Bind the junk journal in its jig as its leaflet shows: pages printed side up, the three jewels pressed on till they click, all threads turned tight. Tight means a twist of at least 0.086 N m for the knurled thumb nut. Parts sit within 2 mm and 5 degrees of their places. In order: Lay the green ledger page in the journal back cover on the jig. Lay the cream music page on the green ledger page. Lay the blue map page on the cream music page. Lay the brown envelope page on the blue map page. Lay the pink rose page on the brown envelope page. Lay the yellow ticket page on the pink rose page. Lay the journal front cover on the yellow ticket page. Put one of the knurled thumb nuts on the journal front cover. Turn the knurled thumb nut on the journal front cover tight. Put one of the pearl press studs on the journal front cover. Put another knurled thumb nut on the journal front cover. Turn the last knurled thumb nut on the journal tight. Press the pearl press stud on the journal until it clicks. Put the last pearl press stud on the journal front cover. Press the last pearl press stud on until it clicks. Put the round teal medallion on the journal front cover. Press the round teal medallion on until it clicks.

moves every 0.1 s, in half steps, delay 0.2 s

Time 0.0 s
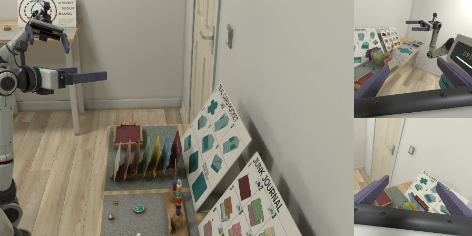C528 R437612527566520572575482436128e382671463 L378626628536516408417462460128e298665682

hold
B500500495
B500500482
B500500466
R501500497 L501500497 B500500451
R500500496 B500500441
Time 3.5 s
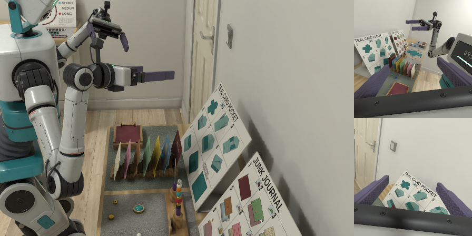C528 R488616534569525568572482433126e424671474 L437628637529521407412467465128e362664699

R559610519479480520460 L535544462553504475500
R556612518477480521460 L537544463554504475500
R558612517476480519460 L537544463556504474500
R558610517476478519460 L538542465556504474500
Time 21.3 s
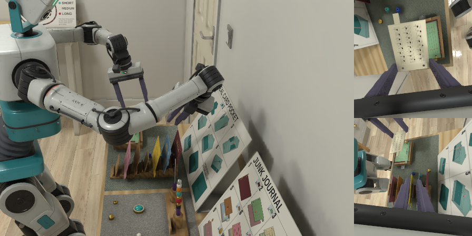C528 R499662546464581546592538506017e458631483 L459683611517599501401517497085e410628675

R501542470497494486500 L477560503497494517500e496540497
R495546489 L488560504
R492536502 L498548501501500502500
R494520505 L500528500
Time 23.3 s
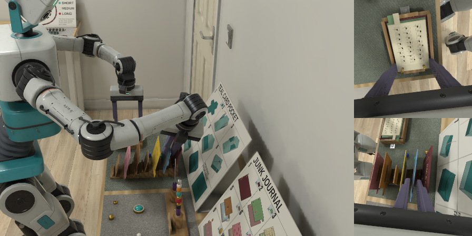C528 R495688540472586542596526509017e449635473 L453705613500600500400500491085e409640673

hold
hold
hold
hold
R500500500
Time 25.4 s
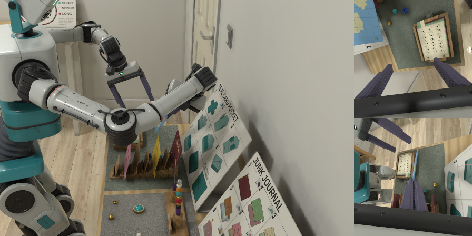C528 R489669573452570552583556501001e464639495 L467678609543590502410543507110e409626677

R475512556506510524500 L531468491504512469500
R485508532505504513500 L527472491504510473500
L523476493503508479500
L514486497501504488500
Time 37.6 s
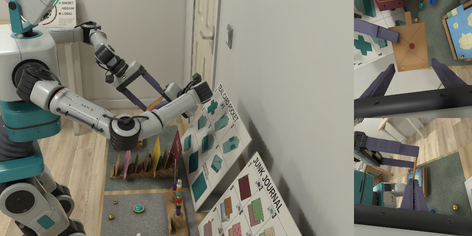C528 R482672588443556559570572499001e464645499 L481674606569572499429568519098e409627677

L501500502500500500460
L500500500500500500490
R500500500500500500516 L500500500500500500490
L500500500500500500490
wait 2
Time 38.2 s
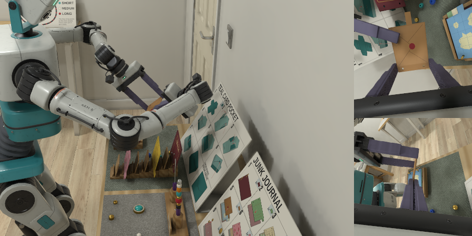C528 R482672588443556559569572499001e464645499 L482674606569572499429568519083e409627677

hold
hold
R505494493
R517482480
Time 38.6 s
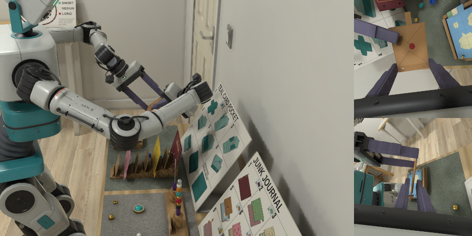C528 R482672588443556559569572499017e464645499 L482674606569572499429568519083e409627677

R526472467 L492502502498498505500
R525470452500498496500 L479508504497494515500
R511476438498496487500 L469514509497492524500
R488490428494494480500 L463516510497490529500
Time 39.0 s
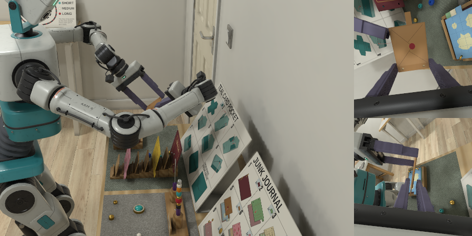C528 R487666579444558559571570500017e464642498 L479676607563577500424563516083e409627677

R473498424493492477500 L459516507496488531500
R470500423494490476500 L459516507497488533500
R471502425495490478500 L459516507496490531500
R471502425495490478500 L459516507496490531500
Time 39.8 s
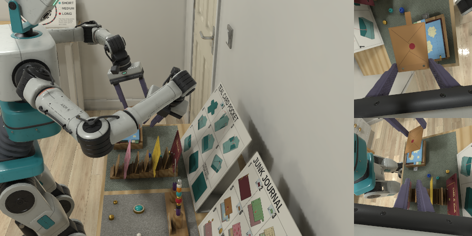C528 R475666547461579547591542504017e445630468 L462682611523597502403523500083e410627675

R470514437494492480500 L463532507497490529500
R469536457495494485500 L471552506497494521500
R474546480497496490500 L484562504497496513500
R482544496 L494556501
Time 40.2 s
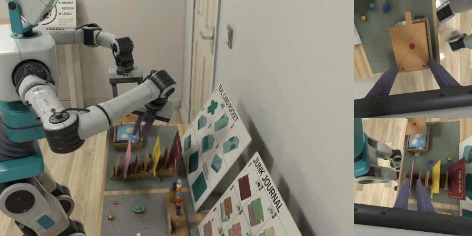C528 R468670534472586542596527508017e430619458 L454690612502600500400502493083e411631674

R490530503 L500540500
R497514504 L500518500
hold
hold
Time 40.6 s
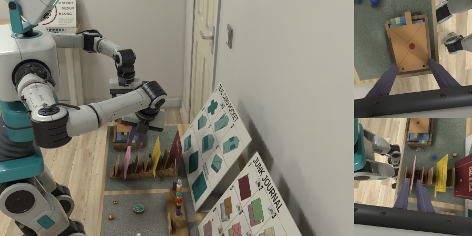C528 R466677534473587542596526509017e427617456 L453698612500600500400500492083e410636674

hold
R495518503 L502504499
R488540508 L502506499
R485550510 L502510499500502500500
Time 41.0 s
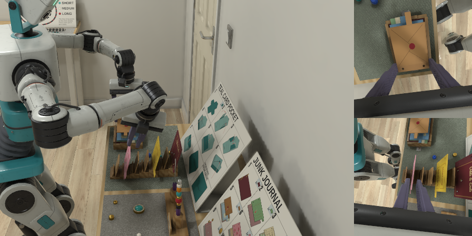C528 R465678534473587542596526509017e427617456 L453699612500600500400500492083e410636674

R485550510 L500512500
R487548509 L499512498
R488542511 L500514500
R492524506 L500518500
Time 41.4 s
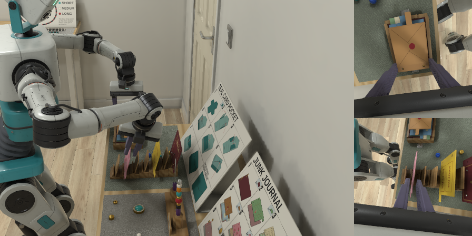C528 R462689536473587542596526509017e427617456 L453701612500600500400500493083e410637674

L500518500
L500512500
hold
hold
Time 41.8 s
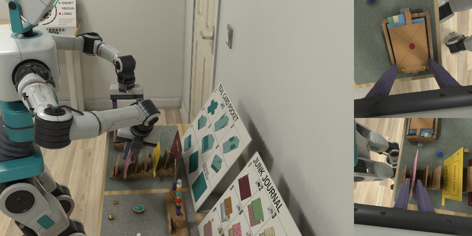C528 R461692537473587542596526509017e427618457 L453705612500600500400500493083e409639674

R502500499500500500483 L500500500500500500517
hold
R500500500
hold
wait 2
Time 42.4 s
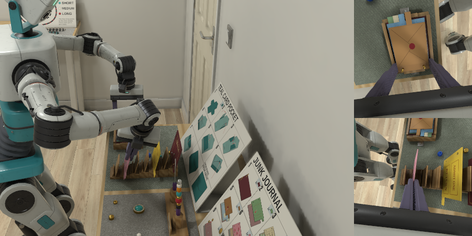C528 R461692537473587542596526509001e427618457 L453705612500600500400500493083e409639674

hold
hold
R501496502 L500496500
R505478502 L500470500
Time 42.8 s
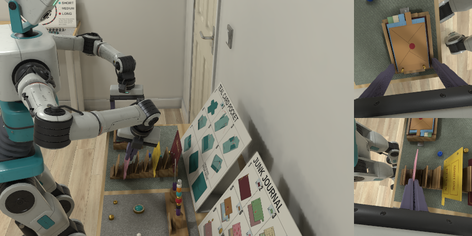C528 R461692537473587542596526509001e427618457 L453704612500600500400500493100e409639674

R513454503 L502440499501500497512
R516436514 L508420498502502490500
R519426528 L514418497503506480500
R519424542501500502500 L520432494504510473500e499470507
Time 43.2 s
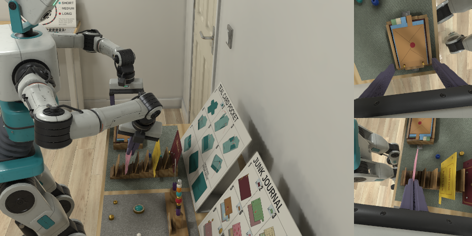C528 R463683538473587542596526509001e429619457 L454693612504600500400504493100e410633674

R519428551501502506500 L524448494504512469500
R524454564503506514500 L528456493505512466500
R528482578506508524500e574550561 L528458493505510466500
R528500582508510529500 L527458491503510467500
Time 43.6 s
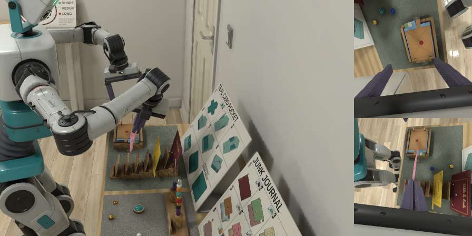C528 R468669549469585543595531507001e441628465 L459680611527596502404527502112e409627677

R528508582508510529500 L525456492505512466500
R527510580508510529500 L525456492505512466500
R527510580507512530500 L527456491505512466500
R529510579506512529500 L534464492503512467500
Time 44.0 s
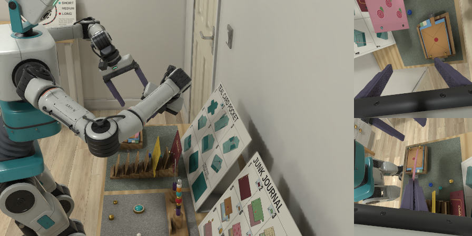C528 R476670570452571551584555503001e455637480 L465669608555584501417554512112e408622679

R528510578507512528500 L539476493504510469500
R525508566507510523500 L542504494503506480500
R521508550505508518500 L538528496
R512504528503506510500 L524524499
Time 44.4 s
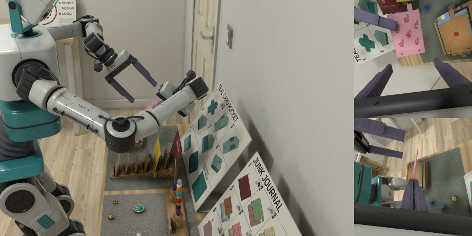C528 R481671584443559557572569500001e463644496 L473666607569572500429568518112e408622680

R503502510 L507508501
hold
hold
hold
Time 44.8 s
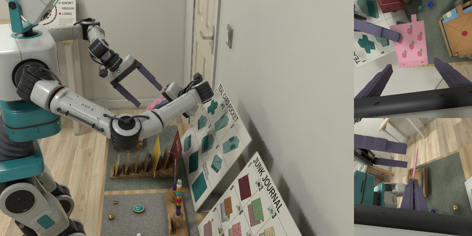C528 R482672588442556559569572499001e464645500 L476669607569572500429568519112e408624679

hold
L507506501500500500492
L513514500
L518518500
L518518500
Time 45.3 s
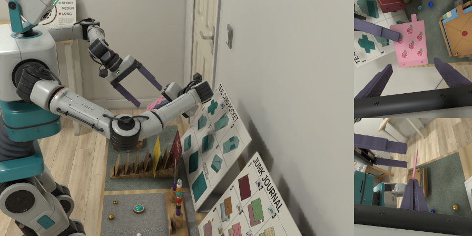C528 R482672588442556560569572499001e464645499 L477670607569572500429568518112e408625679

L516516501
L513514500
hold
L502502499
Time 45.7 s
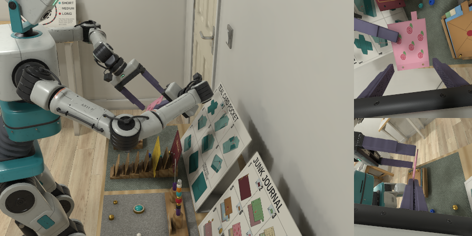C528 R482672588442556560569572499001e464645499 L481674607569572500429568519104e409627678

L500500500500500500460
L500500500500500500460
L500500500500500500460
hold
L500500500500500500460
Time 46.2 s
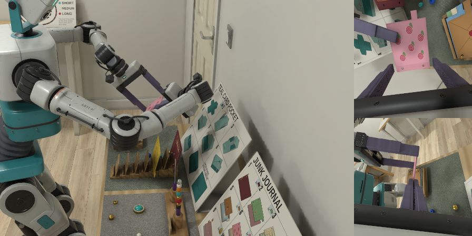C528 R482672588442556560569572499001e464645499 L481674607569572500429568519098e409627678

L500500500500500500490
R500500500500500500516 L500500500500500500490
L500500500500500500490
hold
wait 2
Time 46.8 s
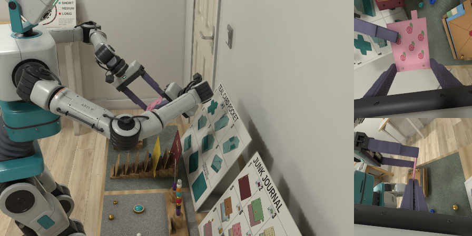C528 R482672588442556559569572499010e464645499 L481674607569572499429568519089e409627678

hold
R503498496
R512488487
R522478477 L498500501499500503500
R530472462499500498500 L486504503498498510500
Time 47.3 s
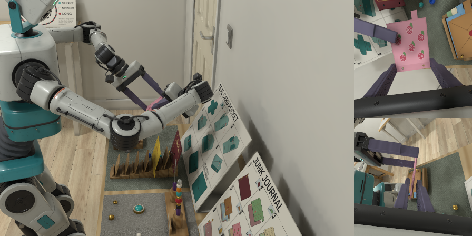C528 R483671587442556559569572499017e464644499 L481674607569572500429568519089e409627678

R533470450499498494500 L474510506497492520500
R525478438497494486500 L466516508496490527500
R514490430495492478500 L462518508496490531500
R507496427494492474500 L459516507496490531500
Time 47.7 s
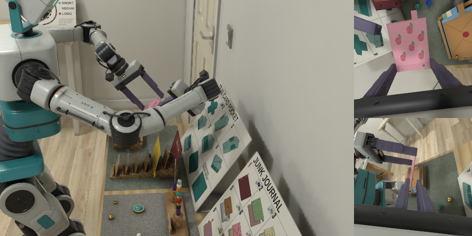C528 R490665576445560558573568500017e465640497 L476676608559581501420558514089e409626677

R507498427494490476500 L459514507496488531500
R507498427494490476500 L459516507496488531500
R507498427493492477500 L459516507496490531500
R507496427493492477500 L459516507496490531500
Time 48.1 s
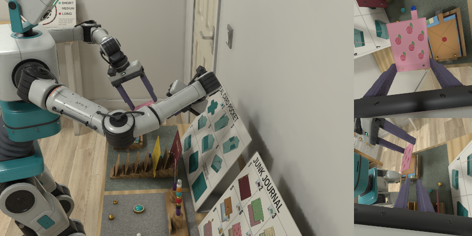C528 R491664561452570553584555502017e460636487 L468679610540592502409540506089e410626676

R508496428494490476500 L459514507496490531500
R508498428494490476500 L460516505496490531500
R506504432493492477500 L460524505498490530500
R499524449494492480500 L467544506497492524500
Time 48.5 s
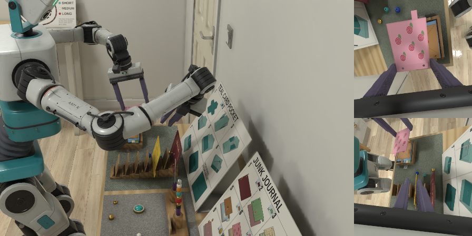C528 R493664545464581546592538506017e454632477 L459683612517599501401517498089e411628675

R492544471497494486500 L478560505497494517500
R490546489 L490560503
R491536500 L498548501
R493520504 L500528500
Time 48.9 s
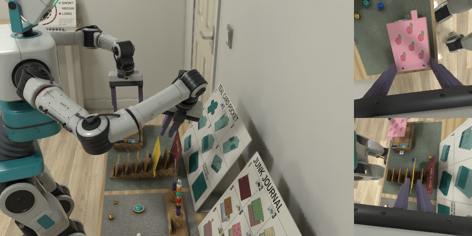C528 R492670535473587542596526509017e447630470 L453693613500600500400500492089e410634674

hold
hold
hold
hold
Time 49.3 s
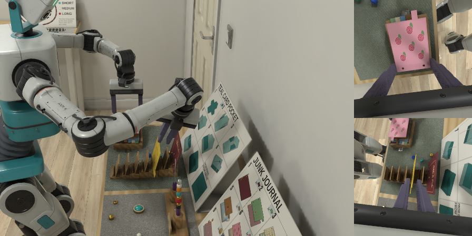C528 R491674536473587542596526509017e446631469 L453698612500600500400500492089e410635674

hold
L501500502
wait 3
R496520505 L500502500
R489540510 L500506500
R486550512 L500510500
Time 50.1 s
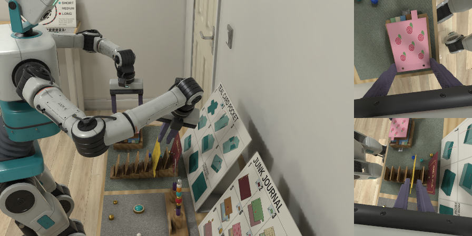C528 R491675536473587542596526509017e446631469 L453698613500600500400500492089e410635674

R485552510 L500510500
R487548509499500498500 L500510500
R488542508 L500512500
R492524506 L500516500
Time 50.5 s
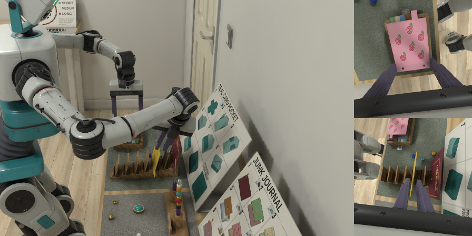C528 R487686539473587542596526509017e444632468 L453701613500600500400500492089e410636674

L500518500
R500500500
L500508500500500500500
hold
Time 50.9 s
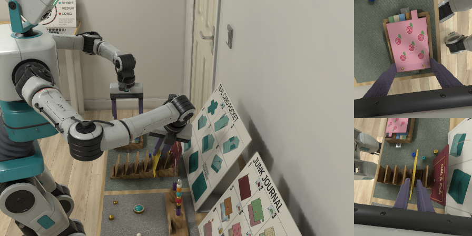C528 R486690540473587541596525509017e443632467 L453703613500600500400500492089e409638674

hold
L500506500
L500504500
hold
L502502499
hold
L501502497
L499504498
L500508500
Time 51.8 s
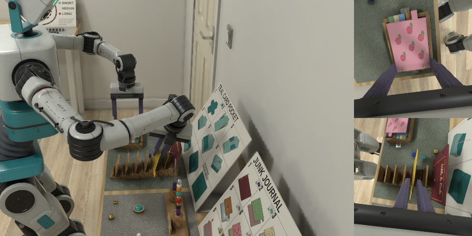C528 R486690539473587542596526509017e443632467 L453703613500600500400500492089e410638674

hold
hold
hold
R500500500500500500483 L500500500500500500517
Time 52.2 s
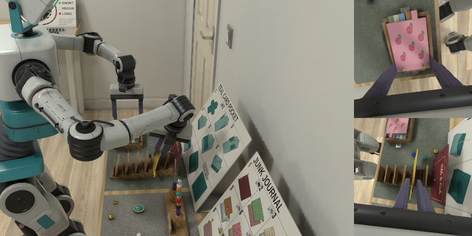C528 R486690539473587542596526509017e443632467 L453704613500600500400500492089e409638674

hold
hold
hold
hold
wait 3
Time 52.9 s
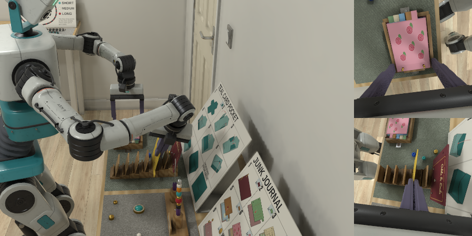C528 R486690539473587542596526509001e443632467 L453704613500600500400500492106e409638674

R504486500 L500486500
R512460501 L500460500
R517436511 L504438500500500496500
R519422528e532494528 L513424498502504490500
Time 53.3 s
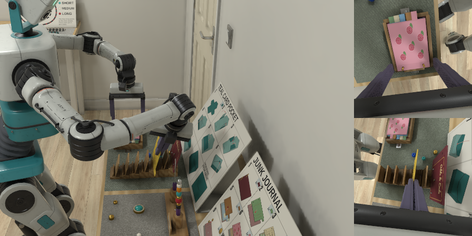C528 R488684540473587541596526509001e444632468 L453698613501600500400501492106e410636674

R516420548500502504500 L521430496504506482503
R509430567504504512500 L529452494504508473500
R497456578506506520500 L533468494502510470500
R485488582505510527500 L535472493504512469500
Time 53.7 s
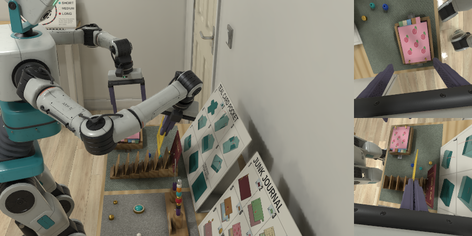C528 R491669550470585543595530508001e453632477 L457686612514599502401514496109e410628675

R479510582507512532500 L535472493504512469500
R477518583508512534500 L534472492504510469500
R477516583508512534500 L532472493504510469500
R477514583510512533500 L532472493504510469500
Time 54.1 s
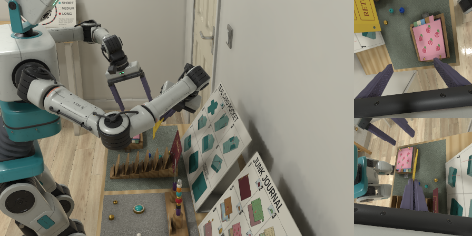C528 R487669568455574550586551502001e461637488 L465679610538593502408538505109e409625677

R481514577509512531500 L534470492504510469500
R484512566506510526500 L533470490505512470500
R488508547505508518500 L529472492503510471500
R495504521502504508500 L525474492502508474500
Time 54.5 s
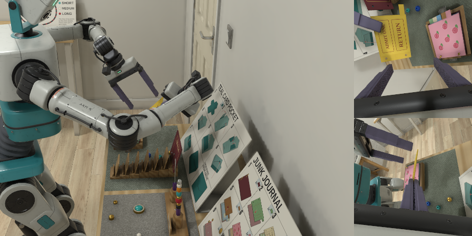C528 R483672585443559558572570500001e464644498 L472673608559581501420558514109e408623678

L515482495503506483500
L508492498501504493500
L503498501
hold
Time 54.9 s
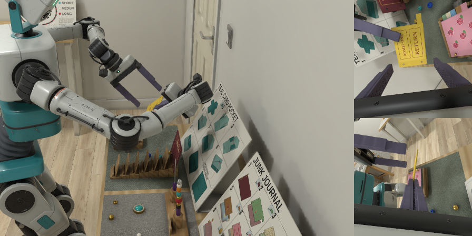C528 R482672588442556559569572499001e464645499 L476669607569572499429568519109e408623679

hold
hold
L507508501500500500491
L513514500
L518518500
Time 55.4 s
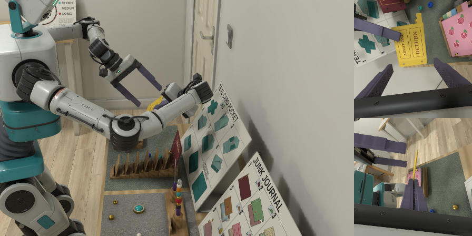C528 R482672588443556560569572499001e464645499 L477669607569572499429568519109e408624679

L518520500
L518518500
L515514499
hold
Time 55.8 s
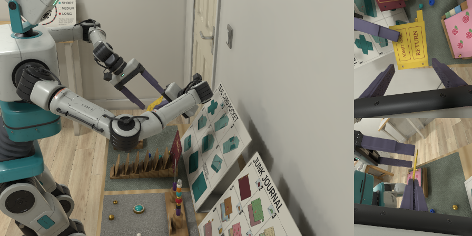C528 R482672588443556560569572499001e464645499 L481674607569572499429568519100e408626678

hold
L500500500500500500460
L500500500500500500460
L500500500500500500490
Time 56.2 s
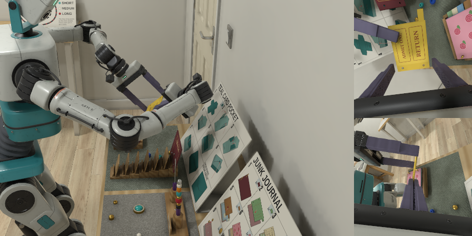C528 R482672588443556560569572499001e464645499 L482674607569572499429568519085e409626678

L500500500500500500490
R500500500500500500516 L500500500500500500490
hold
hold
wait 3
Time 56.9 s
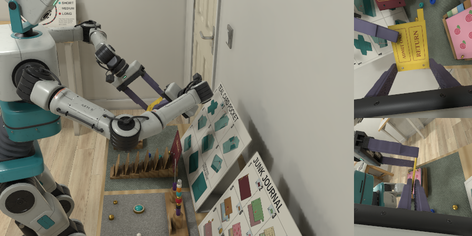C528 R482672588443556560569572499017e464645499 L482674607569572499429568519085e409626678

R501498497
R510488488
R522478477 L497502499
R533472463499500498500 L486506503498496510500
R539468453499498494500 L474512506497492521500
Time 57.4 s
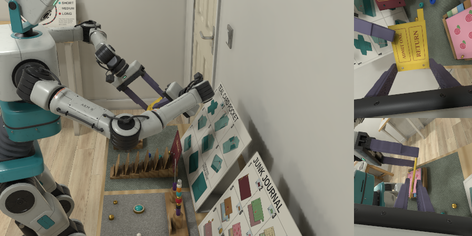C528 R485670585443556560569572499017e464644499 L481674607569572499429568519085e409626678

R540474442497494486500 L466514508496490527500
R535484433494492480500 L462516508496490531500
R534488431494492476500 L460514509496490531500
R536490430494492474500 L459514507496488531500
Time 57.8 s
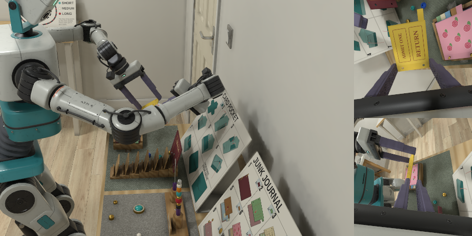C528 R494664570447564556577563500017e465638498 L473678609551586501414551511085e409625677

R535490428494490474500e495468478 L459516507496488531500
R535490428494490476500e494458474 L459516507496490531500
R536488430494492476500 L459514507496490531500
R536488430494492474500 L459514507496490531500
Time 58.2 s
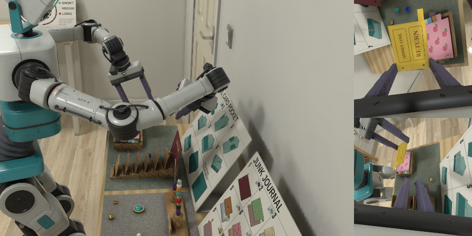C528 R501662556456574550587549503017e464630492 L465681610532595502405532503085e410625676

R534490431492490475500e492468479 L459518507496490531500
R533496434493492477500 L461524507498490530500
R522516451494494480500 L467542506497492524500
R508540471497494486500 L477558503497494517500
